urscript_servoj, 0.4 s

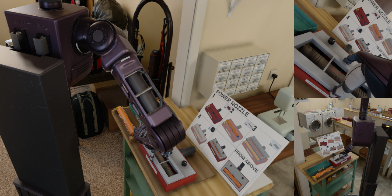R joints -30 49 -33 105 -24 -59 112, 210 -320 70, 0 0 -100, 74 -68 0, 73, tips 13 -2 105, 20 84 106, 6 83 106, -8 34 54, -18 33 49. Torso joints 933. Base. Camera -481 -496 854, 78 29 -56, 37 -93 4
servoj([-0.5241, 0.8593, -0.5797, 1.8345, -0.4264, -1.0249, 1.9465])
rq_move(25)
set_thumb([0.013, -0.002, 0.105])
set_index([0.020, 0.084, 0.106])
set_middle([0.006, 0.083, 0.106])
set_ring([-0.008, 0.034, 0.054])
set_little([-0.018, 0.033, 0.049])
set_torso([0.933])
set_base([0.000, 0.000, 0.0000])

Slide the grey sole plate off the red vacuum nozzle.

servoj([-0.5400, 0.8372, -0.5738, 1.8301, -0.5046, -1.0406, 1.9741])
rq_move(75)
set_thumb([0.017, 0.056, 0.091])
set_index([0.018, 0.052, 0.106])
set_middle([0.004, 0.054, 0.101])
set_ring([-0.008, 0.034, 0.051])
set_little([-0.017, 0.033, 0.045])
set_base([0.000, 0.000, 0.0002])
